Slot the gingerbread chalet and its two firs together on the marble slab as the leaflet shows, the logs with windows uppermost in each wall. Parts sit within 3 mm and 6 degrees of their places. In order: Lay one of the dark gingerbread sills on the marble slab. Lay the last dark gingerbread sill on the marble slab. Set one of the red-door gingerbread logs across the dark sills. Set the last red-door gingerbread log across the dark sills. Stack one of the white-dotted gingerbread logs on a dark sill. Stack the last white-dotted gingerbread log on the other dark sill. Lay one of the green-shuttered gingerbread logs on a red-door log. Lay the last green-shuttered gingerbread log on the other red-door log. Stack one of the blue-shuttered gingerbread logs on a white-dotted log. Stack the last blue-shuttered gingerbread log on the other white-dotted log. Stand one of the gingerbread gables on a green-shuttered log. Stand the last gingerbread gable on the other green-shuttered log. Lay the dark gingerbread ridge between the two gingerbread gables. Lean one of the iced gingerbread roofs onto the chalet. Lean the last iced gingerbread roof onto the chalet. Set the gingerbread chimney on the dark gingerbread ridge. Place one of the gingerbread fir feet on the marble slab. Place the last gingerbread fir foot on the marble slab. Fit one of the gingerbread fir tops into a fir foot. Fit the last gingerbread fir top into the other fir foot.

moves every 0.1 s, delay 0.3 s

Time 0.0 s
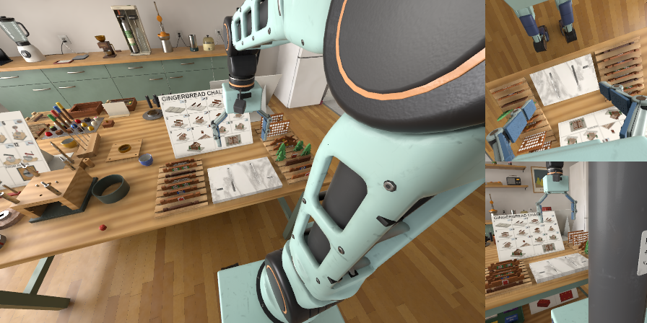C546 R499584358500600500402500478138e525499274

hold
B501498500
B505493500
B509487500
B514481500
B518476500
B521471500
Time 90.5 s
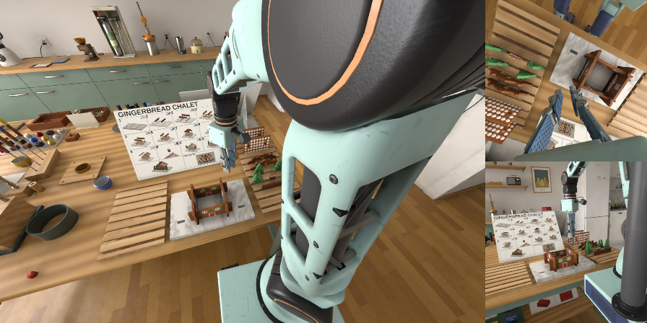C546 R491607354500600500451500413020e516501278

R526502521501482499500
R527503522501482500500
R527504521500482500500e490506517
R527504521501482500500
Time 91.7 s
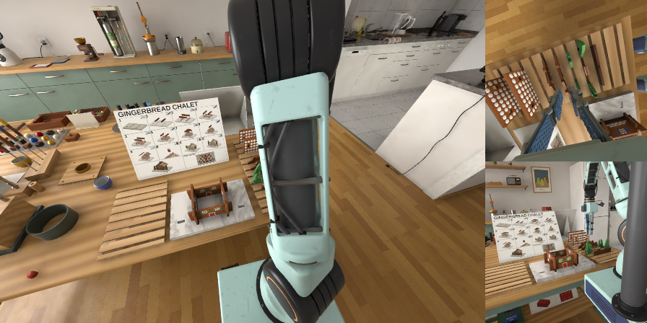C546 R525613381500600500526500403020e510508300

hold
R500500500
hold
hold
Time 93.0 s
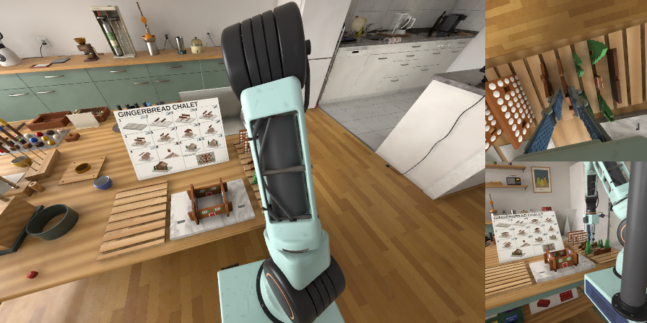C546 R527632383500600501530501405020e507514311

R500500500500500500480
hold
hold
hold
hold
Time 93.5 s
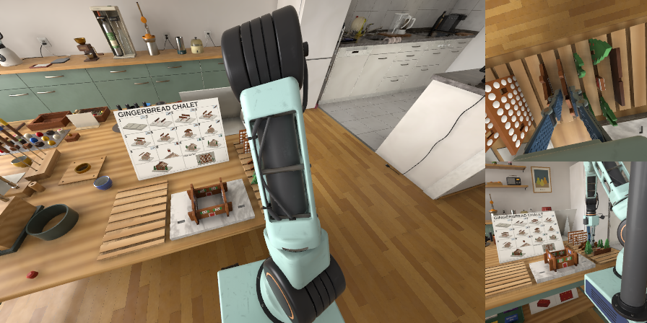C546 R527633383500600501530501405017e507514312

hold
R500498500
R500490500
R500479499
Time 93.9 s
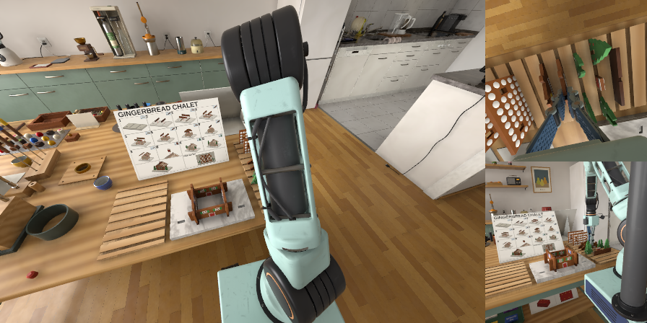C546 R527633383500600501530501405007e507514312

R497466496
R494457492
R488454486
R482457479
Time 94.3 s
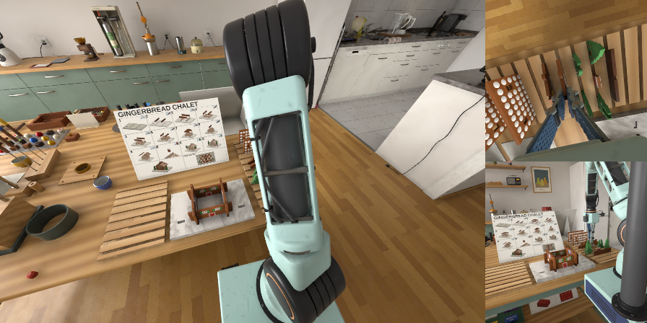C546 R526624382500600501530501405007e509511306

R477464472499501500500
R472470467
R469479465
R467484462
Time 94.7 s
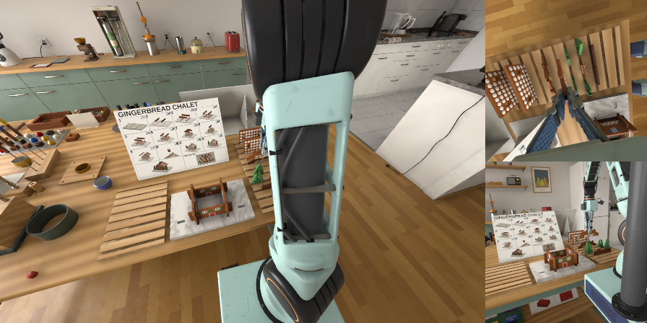C546 R519605374500600502530502405007e514503290

R466490460
R465494460498501500500
R465498461
R465502461
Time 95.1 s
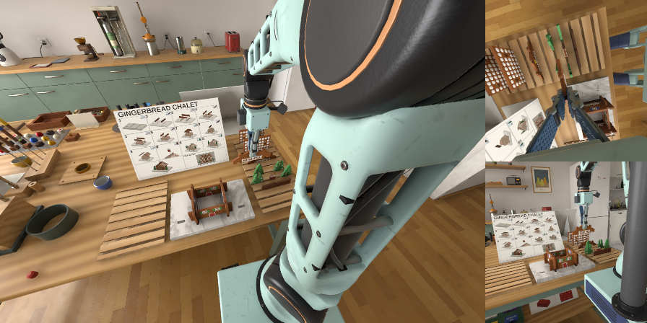C546 R505597357500600502529502404007e525499275

R465505460
R465507460
R466511462e509501497
R467514463e504500500
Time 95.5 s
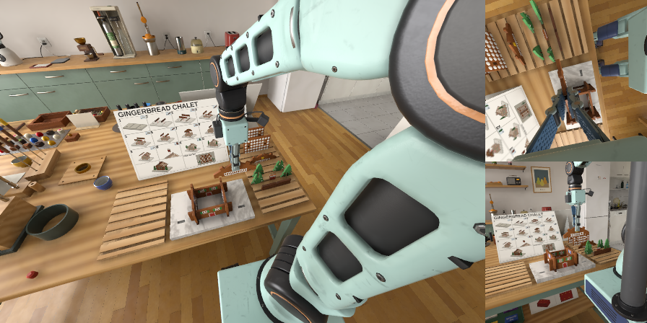C546 R489598339500600501529501404007e532499267

R472517468499501501500
R479518476
R488516487
R495513495
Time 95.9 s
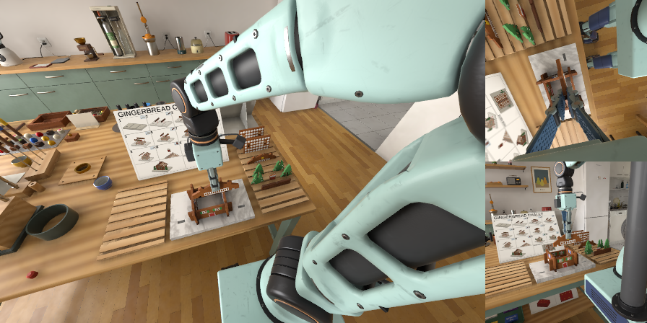C546 R475604323500600501528501404007e534499267

R499508499
hold
hold
hold
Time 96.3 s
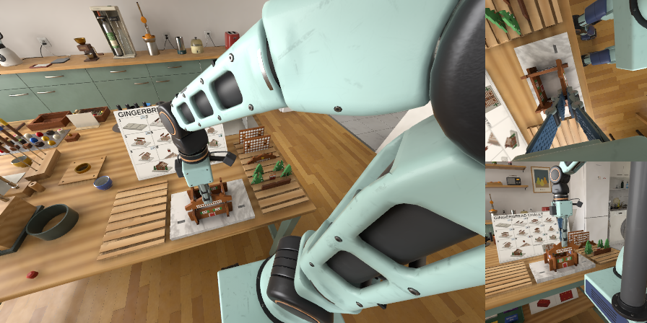C546 R472610320499600500528500404007e531499268

R500502500
R500505500501499500500
R500507500
R500507500
R500507500
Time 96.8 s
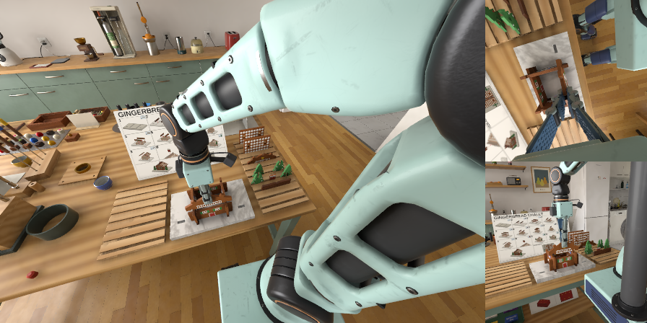C546 R472610320499600500528500404007e531499268

R500506501
R500505501
R500505500
hold
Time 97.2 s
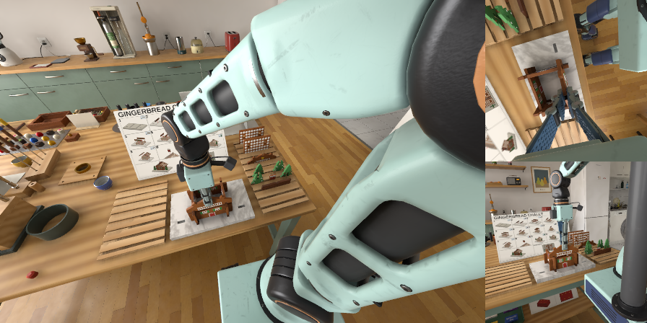C546 R472613320499600501529501404007e529499268

R500501500
hold
hold
R500501500500501500510
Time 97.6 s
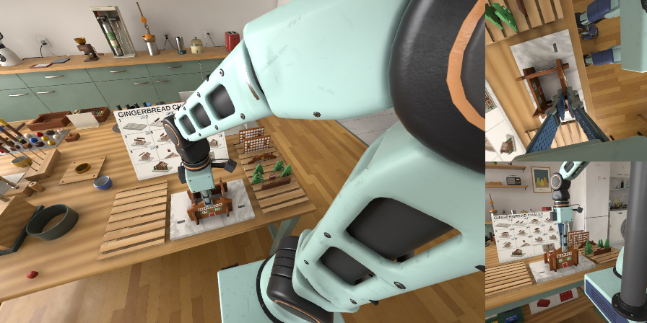C546 R472615320499600501528501404007e528499269

hold
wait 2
R500494500
R500484500
R500476500
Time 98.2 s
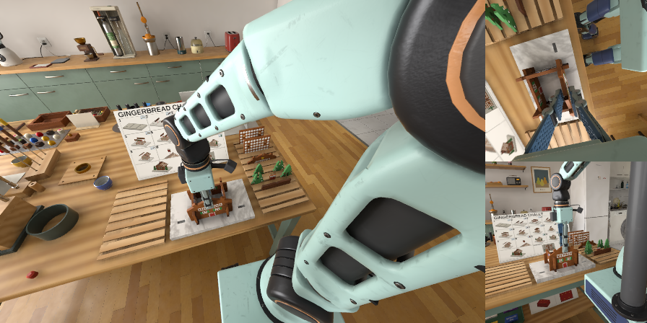C546 R472615320499600501528501404017e528499269

R500474500
R504478506500500499503
R511485515
R518492526499499500500
